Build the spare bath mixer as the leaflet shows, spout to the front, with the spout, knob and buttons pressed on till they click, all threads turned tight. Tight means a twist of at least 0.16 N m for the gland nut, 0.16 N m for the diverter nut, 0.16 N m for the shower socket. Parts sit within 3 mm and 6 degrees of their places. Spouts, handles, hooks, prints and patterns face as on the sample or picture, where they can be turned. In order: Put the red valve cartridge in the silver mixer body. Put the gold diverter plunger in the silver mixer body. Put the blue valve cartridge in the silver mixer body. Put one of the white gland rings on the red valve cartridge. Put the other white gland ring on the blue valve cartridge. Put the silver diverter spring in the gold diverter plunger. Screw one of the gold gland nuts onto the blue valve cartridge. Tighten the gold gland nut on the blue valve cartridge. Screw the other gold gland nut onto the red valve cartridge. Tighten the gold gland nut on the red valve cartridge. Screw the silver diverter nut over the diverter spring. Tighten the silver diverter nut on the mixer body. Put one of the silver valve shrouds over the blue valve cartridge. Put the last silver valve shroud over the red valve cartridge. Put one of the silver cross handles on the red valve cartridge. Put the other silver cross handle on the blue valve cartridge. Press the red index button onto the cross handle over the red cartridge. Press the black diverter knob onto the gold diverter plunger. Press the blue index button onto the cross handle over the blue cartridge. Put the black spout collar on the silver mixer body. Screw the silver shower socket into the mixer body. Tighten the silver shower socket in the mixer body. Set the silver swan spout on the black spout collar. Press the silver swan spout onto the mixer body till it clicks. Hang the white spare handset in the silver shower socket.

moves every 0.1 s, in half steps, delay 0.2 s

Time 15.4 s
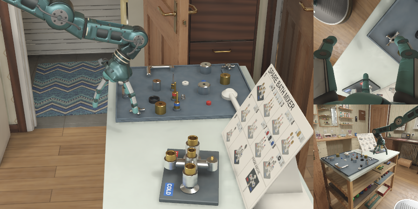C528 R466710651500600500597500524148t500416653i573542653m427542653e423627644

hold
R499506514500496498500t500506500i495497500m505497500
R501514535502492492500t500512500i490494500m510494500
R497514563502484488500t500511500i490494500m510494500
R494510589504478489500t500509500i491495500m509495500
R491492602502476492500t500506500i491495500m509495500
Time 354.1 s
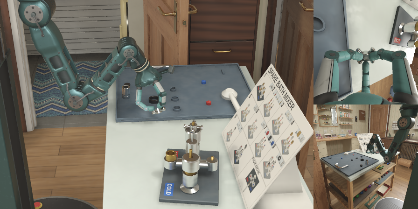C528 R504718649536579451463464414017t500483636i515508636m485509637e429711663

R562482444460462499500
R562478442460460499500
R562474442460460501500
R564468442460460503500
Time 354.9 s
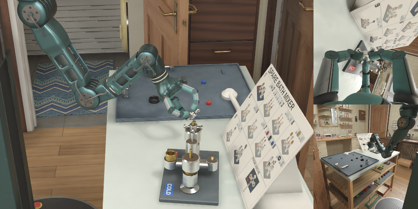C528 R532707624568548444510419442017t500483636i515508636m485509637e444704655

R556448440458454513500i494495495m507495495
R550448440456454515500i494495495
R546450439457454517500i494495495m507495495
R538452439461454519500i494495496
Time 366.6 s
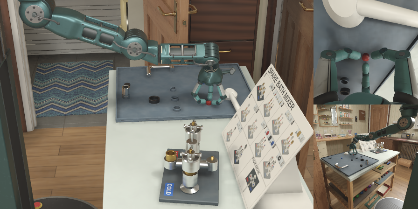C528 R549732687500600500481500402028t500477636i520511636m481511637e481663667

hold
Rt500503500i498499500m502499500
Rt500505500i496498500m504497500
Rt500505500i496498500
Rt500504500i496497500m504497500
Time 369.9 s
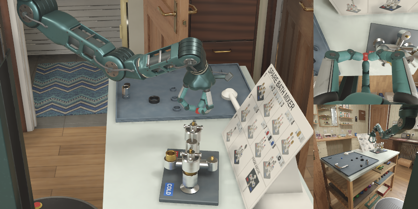C528 R531695605500600500451500413013t500484636i513507636m488507636e470660622

R487472454498508500500i495495496m505496496
R493490480498506500500i495495496m505495496
R500506496i495495496m505495496
R502512502i495495496m505495496
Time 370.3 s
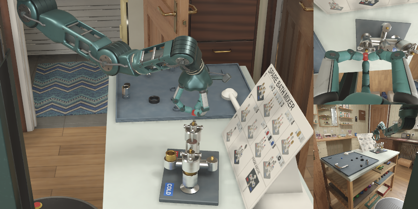C528 R528689594500600500446500416013t500484636i513507636m488507636e468653616

R500508500i495495496m505495496
Ri495495496m505495496
R500500500i495495496m505495496
Ri495495496m505495496
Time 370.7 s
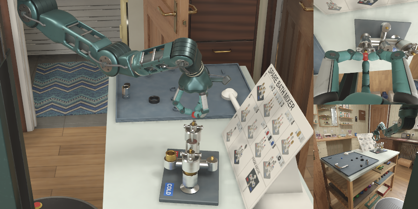C528 R528691594500600500446500416013t500484636i513507636m488507636e468654616

Ri495495496m505495496
Ri495495496m505495496
Ri495495496m505495496
R498506500i495495496m505495496
R496516500i495495496m505495496
R496520500i495495496m505495496
R498518500i495495496m505495496
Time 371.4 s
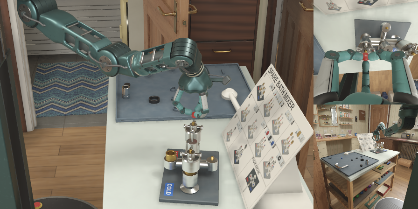C528 R528692594500600500446500416013t500484636i513507636m488507636e468656616

R500516500i495495496m505495496
R500514500i495495496m505495496
R500510500i495495496m505495496
Ri495495496m504495496
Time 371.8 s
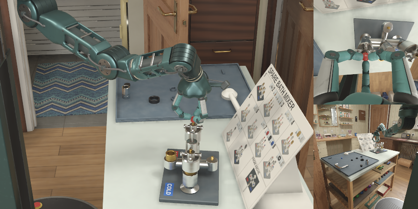C528 R528696594500600500446500416013t500484636i513507636m488507636e467658616

R500502502i495495496m504495496
Rt500506496i496495496m504495496
Ri496495496m504495496
Rt500509494i490491492m510491492
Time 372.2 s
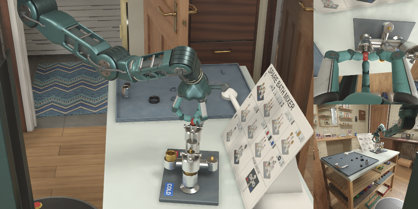C528 R528697594500600500446500416013t500484636i513507636m488507636e467658616

R500500500500502500500t500515489i483487484m517488484
R500506500t500517487i480486481m520486481
R498520500500500500500i480486481m520486481
R498528500500498500500i480486481m520486481
R498534502i480485481m520486481
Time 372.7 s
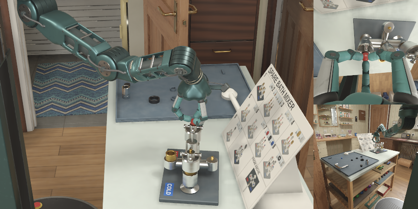C528 R528698594500600500445500417013t500484636i513507636m488507636e467659616

R498538502
R498538500
hold
hold
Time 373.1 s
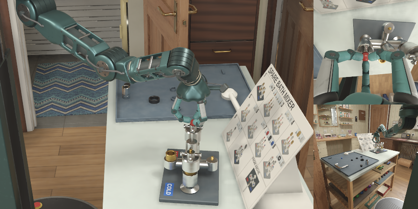C528 R528698594502600499445500416014t500484635i513508635m488507636e467659617

R500524502
R500510502
R500502502
R500496500
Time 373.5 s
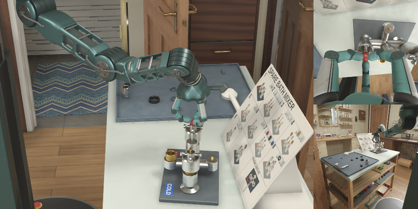C528 R527698594501600499445500416013t500484635i513508636m488507636e467659616

R498494502
R498494502i479488480m521488480
hold
hold
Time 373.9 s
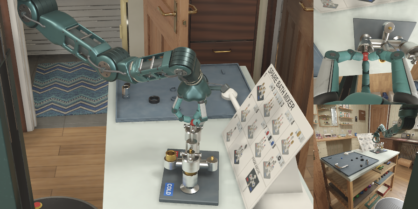C528 R527698594500600500445500416013t500484636i513507636m488507637e467659616

R500498500t500509494i488493491m512493491
R500498500500502500500t500500499i499500500m501500500
Rt500499500i501500500m499500500
R500500500500500500500t500498500i502501500m498501500
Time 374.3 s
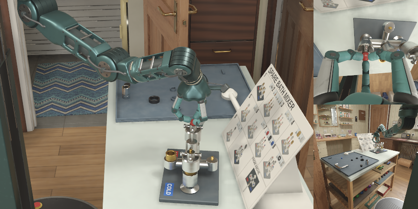C528 R528698594500600500446500416013t500484636i513507636m488507637e467659616

R500500500t500497500i503501500m497501500
R500498500t500496500i503502500m496503500
R498484502500500498500t500492500i507504500m492505500
R500472504498500496500i507504500
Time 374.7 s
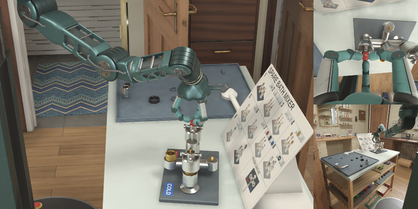C528 R528698594500600500445500416018t500482636i515508637m486508637e467659616

R507476522494500492500t500496500
R513488546492500490500
R514506576492498490500
R513518596492498490500
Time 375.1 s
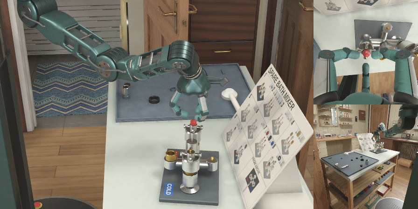C528 R528693595503600498445500416032t500475636i521512637m479512637e467660618

R507528604494496492500
R501530606496494496500
R493532604498492498500
R487532604500492498500
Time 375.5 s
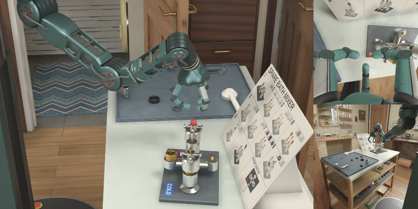C528 R531696614510599492447499415034t500475636i522513637m478512637e466675630

R483530605500492498500
R479528605500492500500
R473528603502490500500
R467526601502490500500
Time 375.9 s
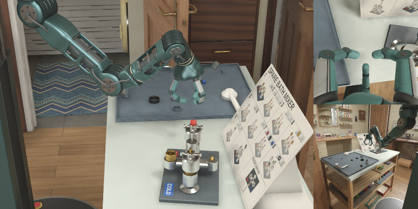C528 R528704640513599491452498412034t500475636i522513637m478512637e462688646

R463524599502490502500
R459524597504490502500
R453524596504488502500
R449522594504488502500
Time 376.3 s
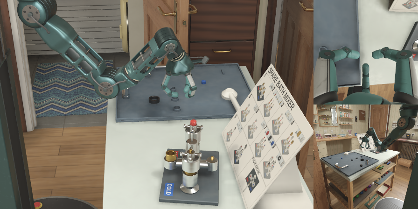C528 R521709662513599493459499409034t500475636i522513637m478512637e456696658

R445518592502488504500
R441518590502488504500
R437518588504488504500
R433516584504488504500
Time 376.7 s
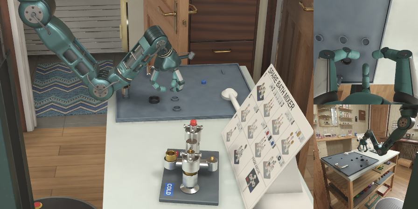C528 R509714682512599496467500406034t500475636i522513637m478512637e448703667

R428512580504488506500
R426512578504486506500
R424510576504486506500
R422510572502486508500
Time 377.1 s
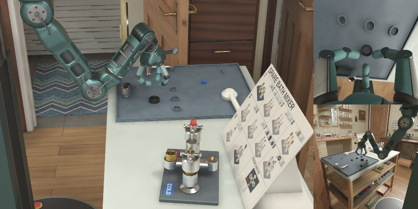C528 R494717700509600499476502403034t500475636i522513637m478512637e438707674

R420508571500486508500
R422508564500486508500
R438506552500488508500
R455506537500490508500
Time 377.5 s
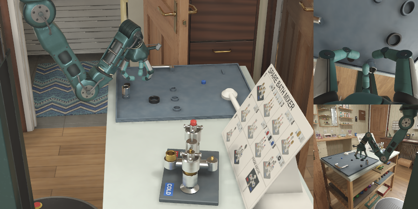C528 R477719716505600501486501401034t500475636i522513637m478512637e430710679

R477514519500494506500
R492520506
R500514500
R502508500500498500500
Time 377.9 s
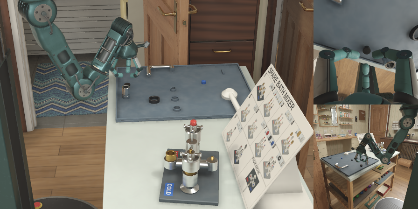C528 R469721723500600500492500400034t500475636i522513637m478512637e427711680

hold
hold
hold
R500518496
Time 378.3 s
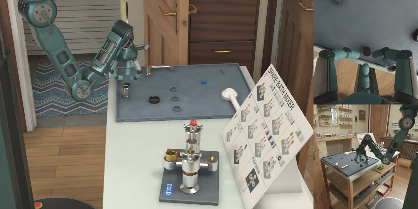C528 R469723723500600500493500400034t500475636i522513637m478512637e427711680

R502536492
R502536494
R500524498
R500514500
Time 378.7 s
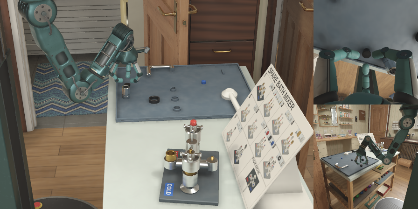C528 R469728722500600500493500400034t500475636i522513637m478512637e424712677

R500508500
hold
hold
hold
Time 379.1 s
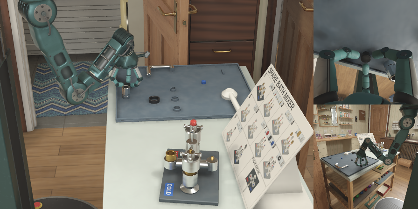C528 R469731722500600500493500400034t500475636i522513637m478512637e422713677

Rt500506501i495497500m505497500
hold
Rt500505500
Rt500504500i495497500m505497500
Ri495497500m505497500
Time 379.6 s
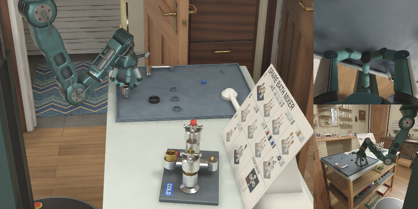C528 R469731722500600500493500400024t500480637i518510637m483510637e422713677

Rt500499499i499499499m501499499
Rt500501497i496498496m504498496
Rt500502497m505497496
R500494500t500503498i495497497
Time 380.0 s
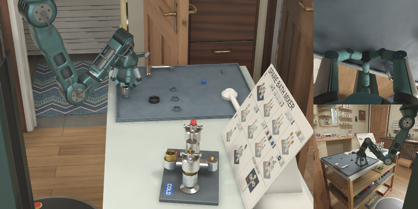C528 R469730722500600500493500400021t500480636i516509637m484509637e423712677

R500484500
R504474498500506500500t500504499m505497497
R510468494502514498500t500504498i495497497m506496496
R527466481504524496500t500505498m506496496
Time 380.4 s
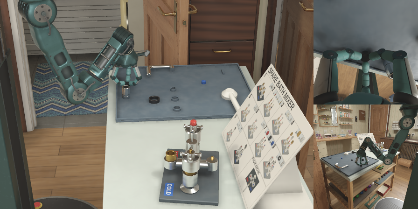C528 R469728721500600500493500400020t500480636i515509636m485509637e423712677

R549468462504532496500t500505497i494496496m507495495
R566470446504536496500
R574474434502538494500t500506497i493495496m508495495
R572478426500536494500
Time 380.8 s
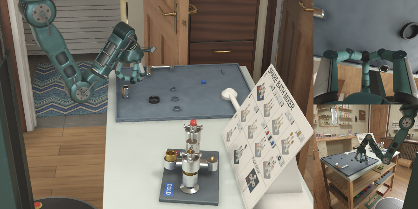C528 R479720714503600503470504405020t500481637i515509636m485509636e429710677

R568480420500534496500
R563482416500532496500
R561482414498532496500
R557482412498532496500
